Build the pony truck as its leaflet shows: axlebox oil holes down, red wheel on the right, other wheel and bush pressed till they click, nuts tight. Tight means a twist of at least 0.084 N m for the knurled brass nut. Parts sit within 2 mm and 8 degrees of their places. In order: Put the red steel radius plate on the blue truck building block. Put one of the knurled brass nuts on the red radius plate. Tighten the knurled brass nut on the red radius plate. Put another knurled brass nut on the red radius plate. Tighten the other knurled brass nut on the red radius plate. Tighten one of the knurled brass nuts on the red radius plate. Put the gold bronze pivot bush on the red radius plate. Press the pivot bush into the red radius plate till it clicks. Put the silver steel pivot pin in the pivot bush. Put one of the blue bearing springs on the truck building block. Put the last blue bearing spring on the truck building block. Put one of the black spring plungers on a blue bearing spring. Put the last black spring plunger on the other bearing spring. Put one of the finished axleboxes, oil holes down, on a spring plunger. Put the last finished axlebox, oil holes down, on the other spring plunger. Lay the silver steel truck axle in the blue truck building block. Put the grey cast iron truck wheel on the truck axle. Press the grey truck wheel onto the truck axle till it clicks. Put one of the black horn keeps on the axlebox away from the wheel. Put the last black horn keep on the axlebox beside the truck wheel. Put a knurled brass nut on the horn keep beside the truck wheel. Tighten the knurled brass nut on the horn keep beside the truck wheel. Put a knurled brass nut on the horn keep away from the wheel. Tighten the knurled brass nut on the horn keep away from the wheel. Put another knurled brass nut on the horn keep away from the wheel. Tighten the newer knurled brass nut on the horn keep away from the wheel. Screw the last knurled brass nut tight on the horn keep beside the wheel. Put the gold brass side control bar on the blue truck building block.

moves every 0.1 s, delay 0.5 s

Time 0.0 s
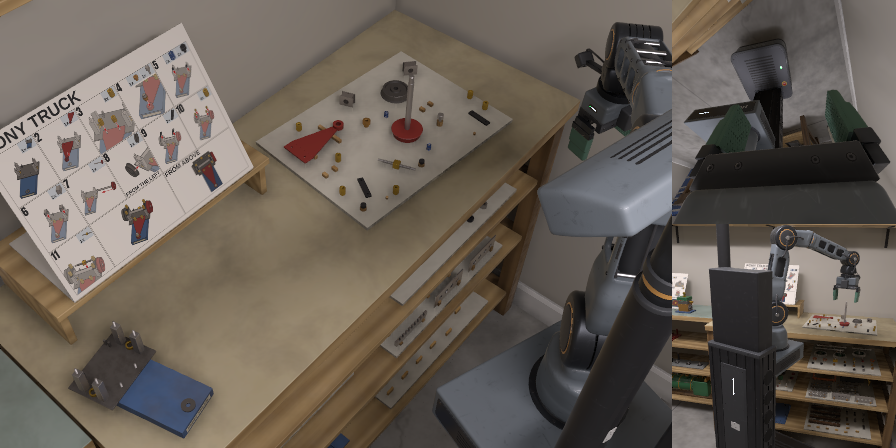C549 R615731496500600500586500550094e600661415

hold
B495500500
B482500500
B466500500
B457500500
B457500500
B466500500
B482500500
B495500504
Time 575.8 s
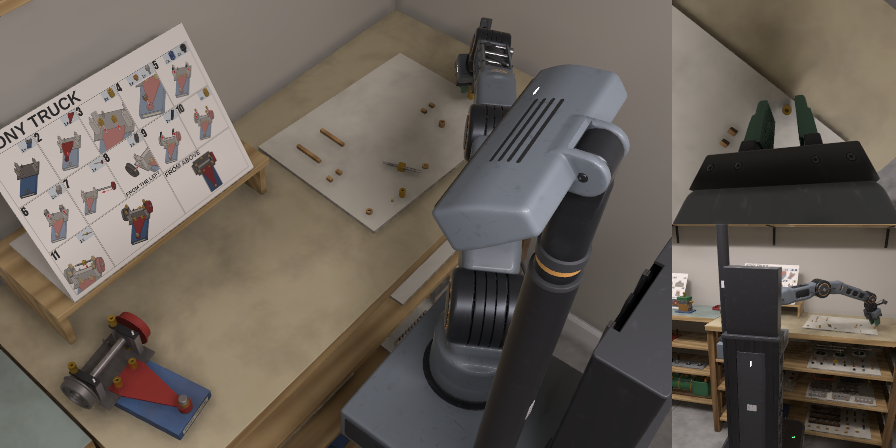C549 R579783598499587548600499504028e567722492

R501510499
R501510499
R500509500
R500506500
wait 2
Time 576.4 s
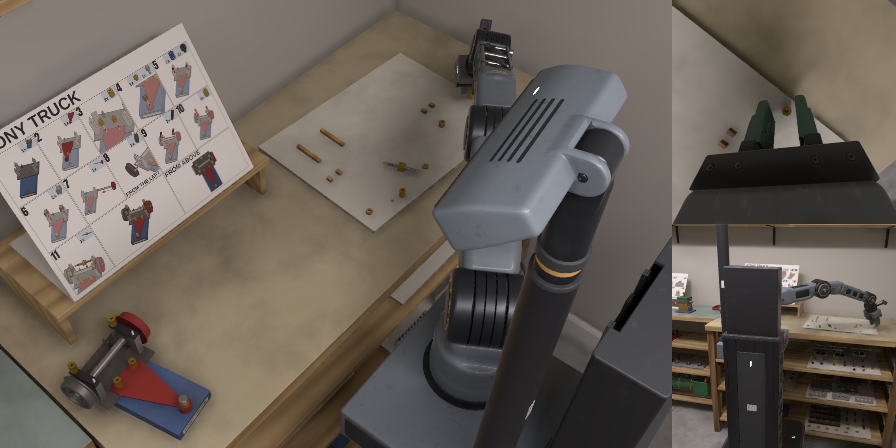C549 R579784598499588548600499504028e567723492

hold
R500500500500500499496
hold
R499500500500500500500
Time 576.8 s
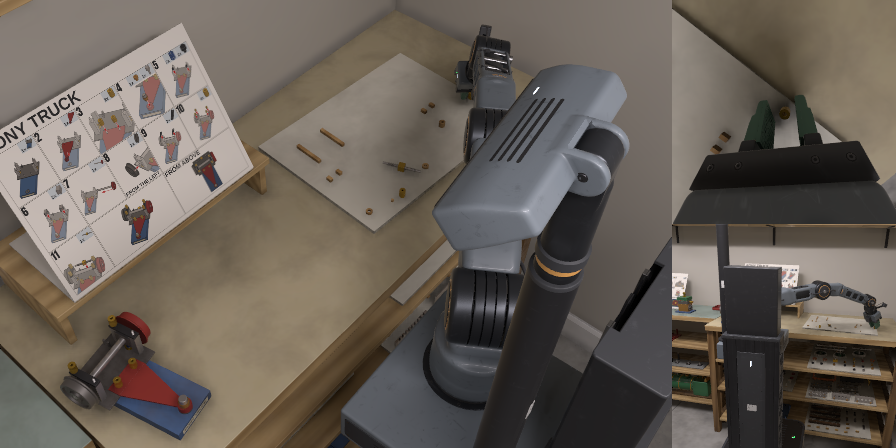C549 R579788598499588548600499504028e567725492

hold
R500500500500500500496
hold
R500500500500500500496
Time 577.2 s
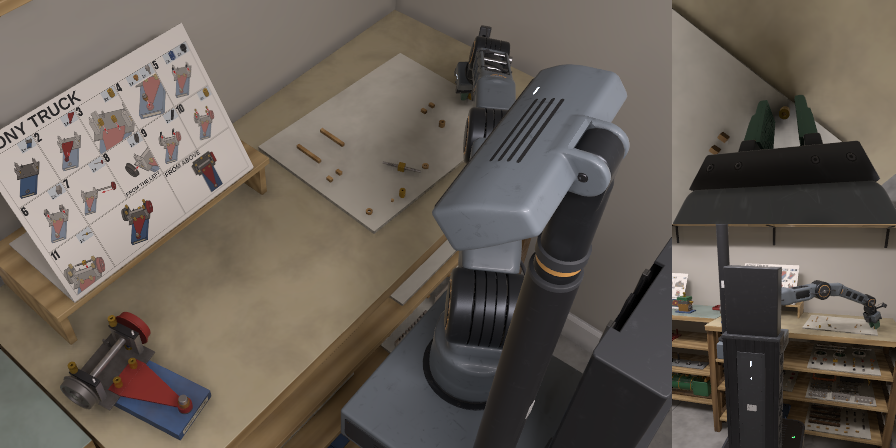C549 R579788598499587548600499504028e567724492

hold
R500500500500500500496
hold
R500500500500500500497
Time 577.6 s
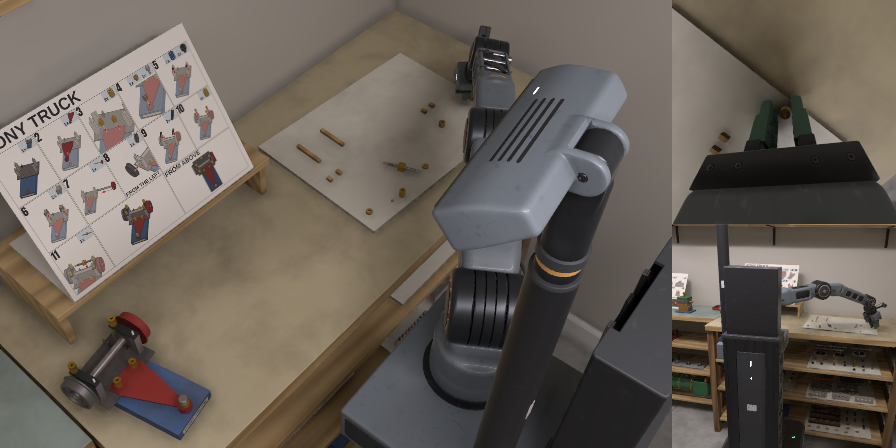C549 R579788598499587548600499504020e567724492

hold
R500500500500500500497
R500500500500500500497
hold
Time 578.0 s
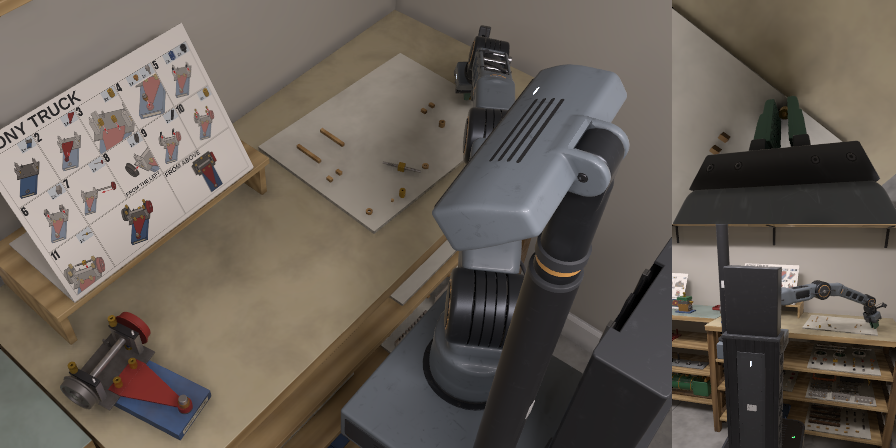C549 R579788598499587548600499504012e567724492

hold
R500497499
R498494497
R494490493
R488487486
R480486477499499500500
R473487468499498499500
R465488461498497499500
R461488456497497499500
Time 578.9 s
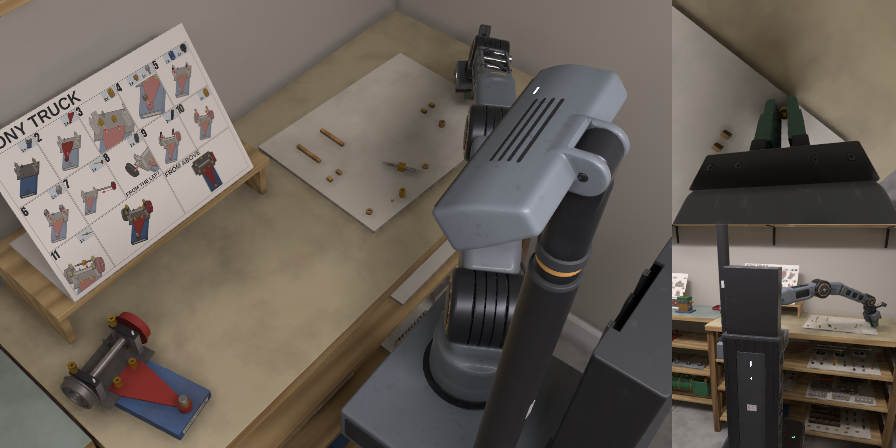C549 R579786597499587548600499504012e567723492

R457489454497496499500
R455490452497496498500
R454491451497496499500
R453491450497495499500
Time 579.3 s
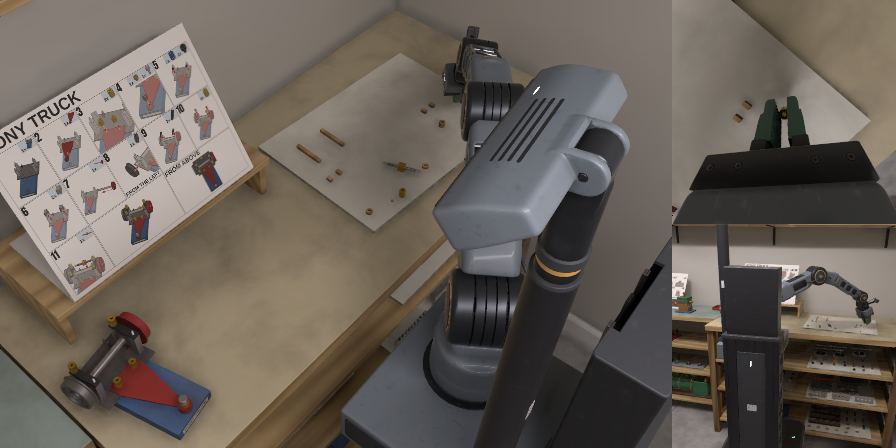C549 R571782589499588548600498505012e563705487

R453492451497495499500
R453492451497495499500
R453492451497495499500
R453492451498496500500
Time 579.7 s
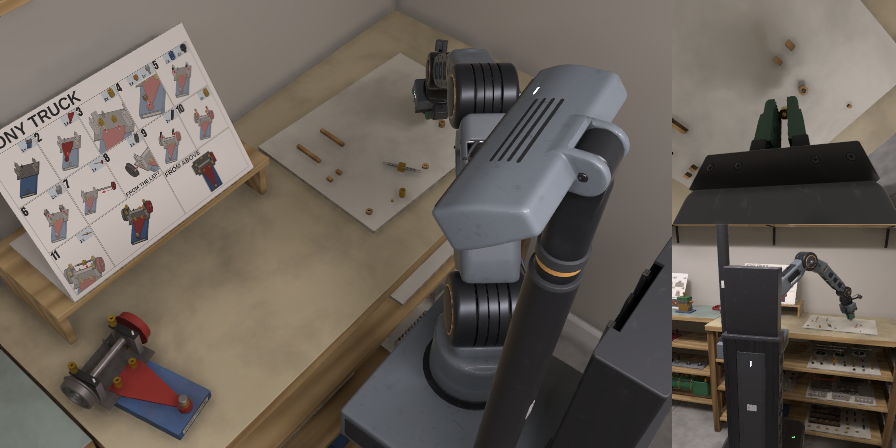C549 R551776567498589545599496511012e555687475

R452493452498496500500
R452493452498495500500
R452493451498495500500
R453494451499495500500
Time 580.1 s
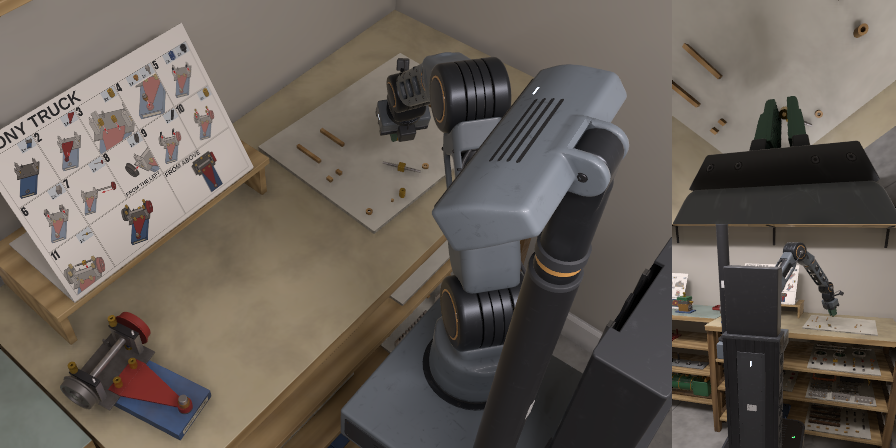C549 R531773546496591542598495518012e547676462

R452494451499495501500
R452494452499495501500
R452494451499495501500
R451495451500495501500
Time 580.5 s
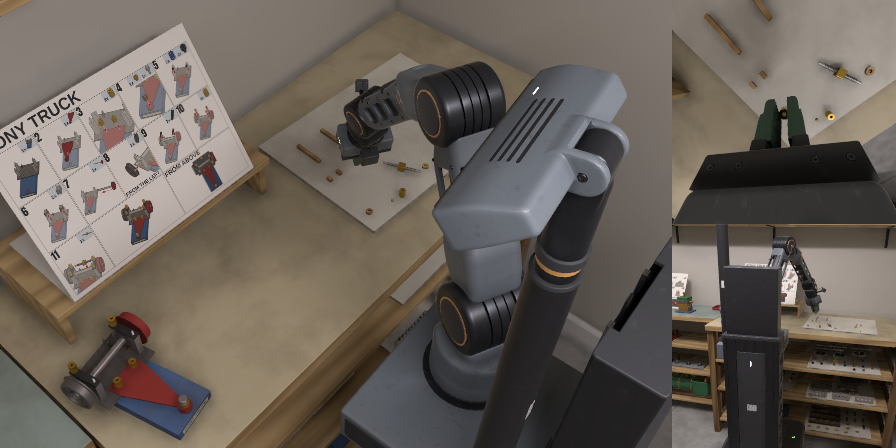C549 R511770526494592540597496525012e542669449

R451495451500495501500
R451495452500495502500
R451495452501495502500
R451496451501495502500
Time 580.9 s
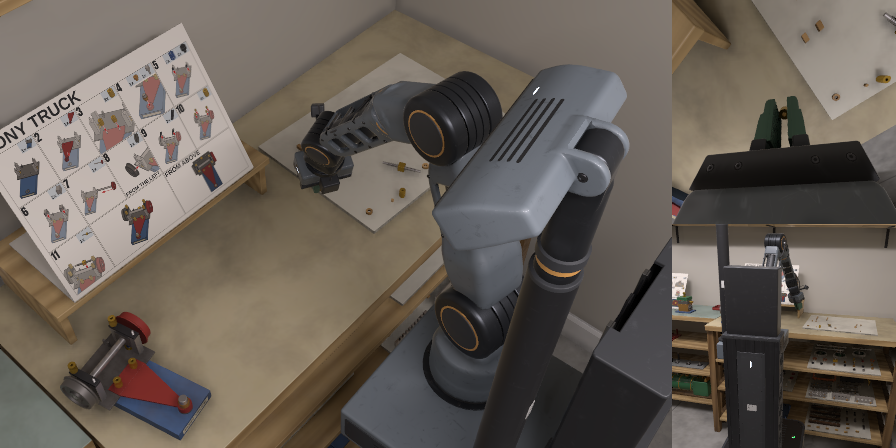C549 R494767508491592539595496531012e538666438

R451496451501495502500
R451496451501495502500
R451497451502495502500
R450498451502495502500
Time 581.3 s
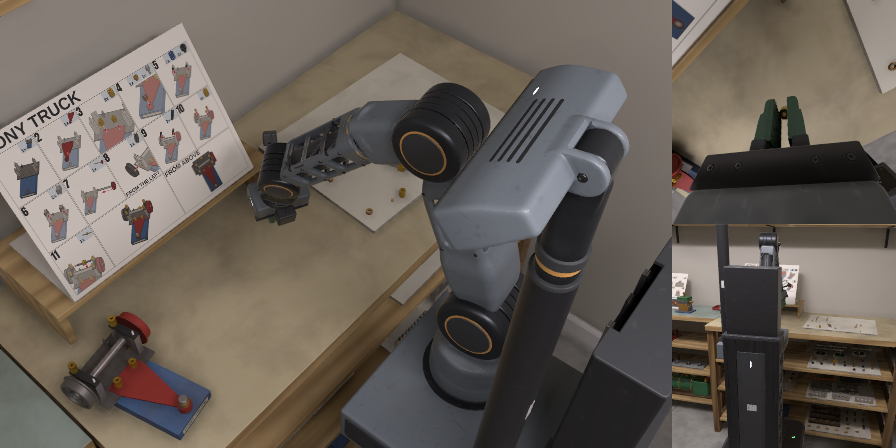C549 R471765485486591539592498538012e534665431

R450499452502495502500
R452500452502496502500
R454502454502497502500
R458504457501498502500
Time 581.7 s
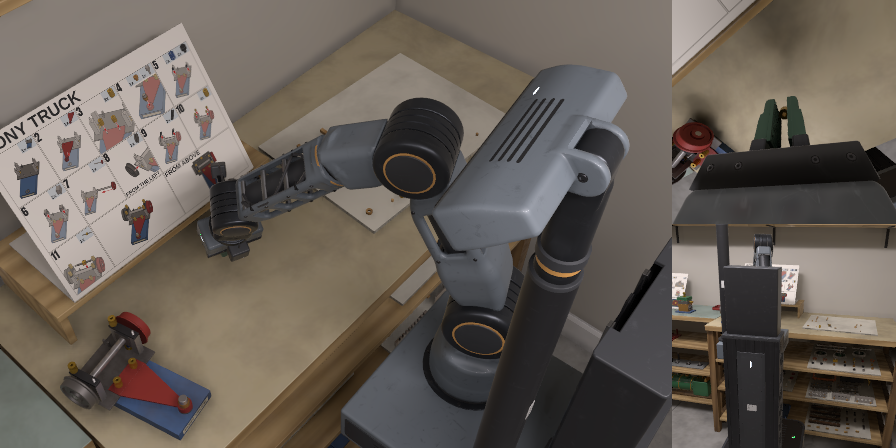C549 R451763464481590539589499545012e526667426

R466506465
R474507473
R483507484500499500500
R490507491
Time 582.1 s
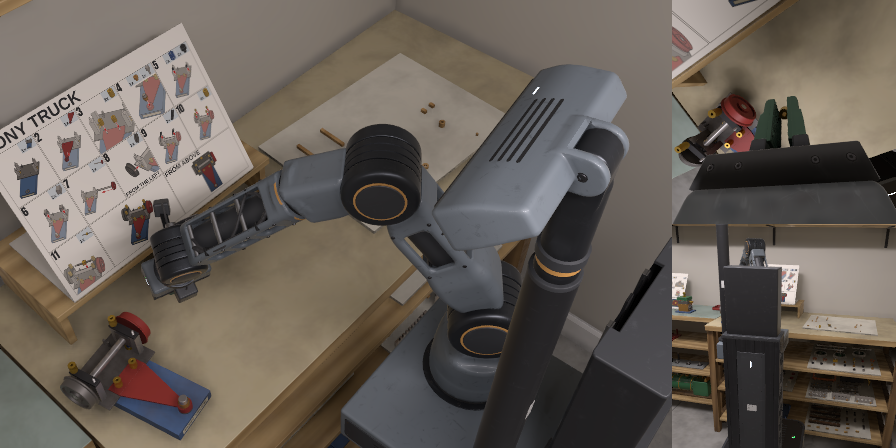C549 R431763444477588541587499550012e515672419

hold
hold
hold
R500500500
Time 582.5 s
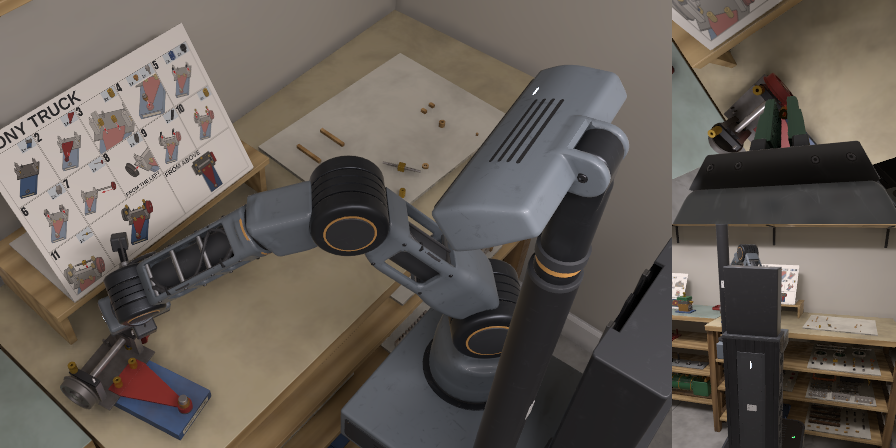C549 R419765432475588542586500551012e505679413

hold
hold
hold
R500502501
R500503501
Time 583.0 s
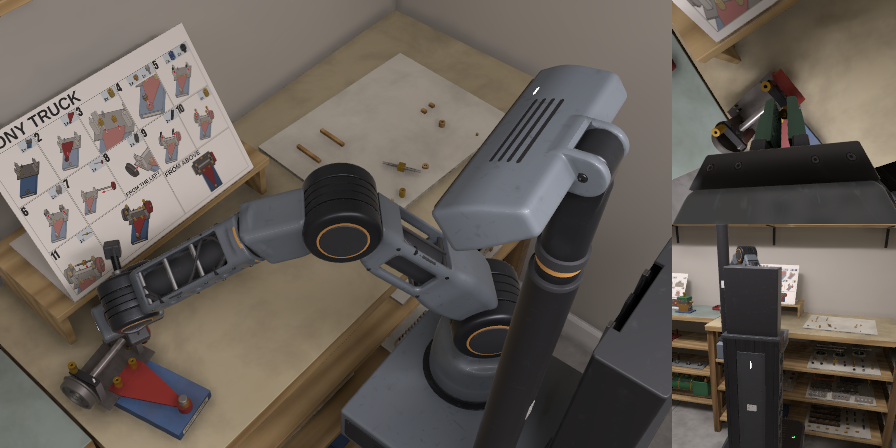C549 R416767429475588541586500552012e503682412

R500505501
R500506501499500500500
R500506501
R500505500
R501505500
R500503500500501500500
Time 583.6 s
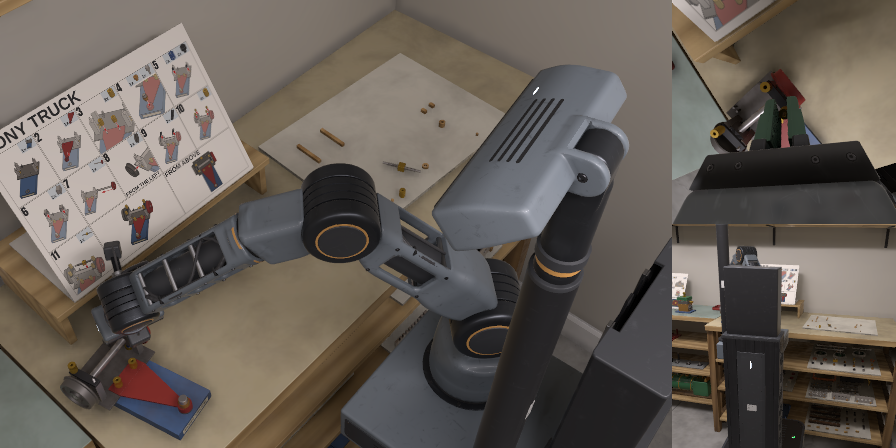C549 R416768430475588541586500552012e502682412

R500502500500504500500
R500502500500509499500
R500502501500515499500
R500502501500521500500
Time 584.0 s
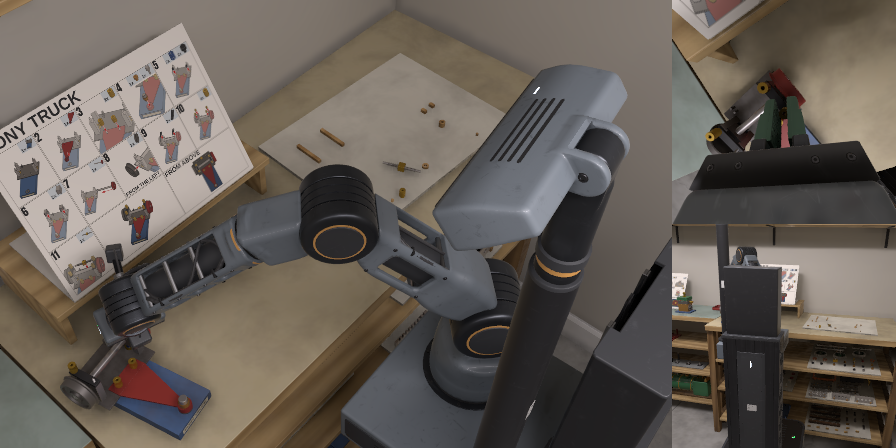C549 R416770430475588541586500552012e501683412

R500502501500524501500
R501502501500523501500
R500501501500518500500
R500501501500513500500
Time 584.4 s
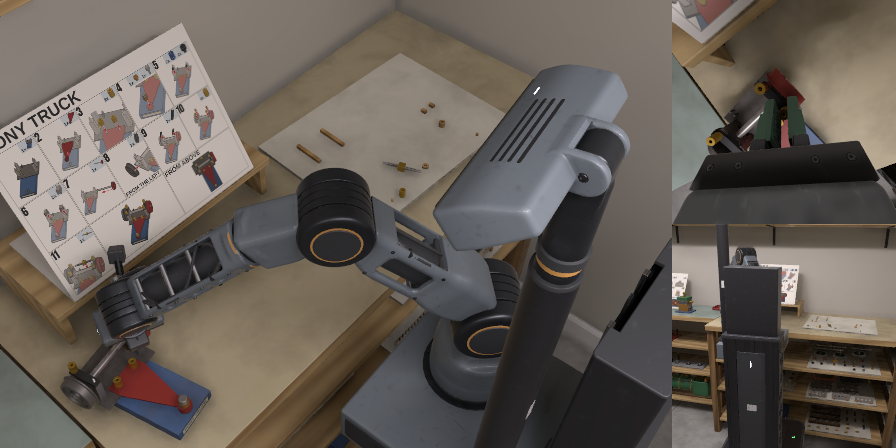C549 R416770430480588543590500544012e500684412

R500501501500507500500
hold
hold
R500501501500500500504
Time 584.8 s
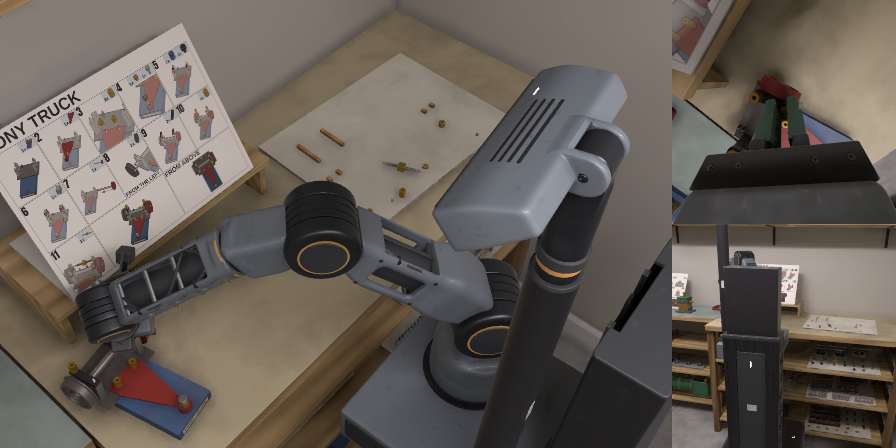C549 R417770430494588547599500513012e496688411

hold
hold
hold
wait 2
R500500499
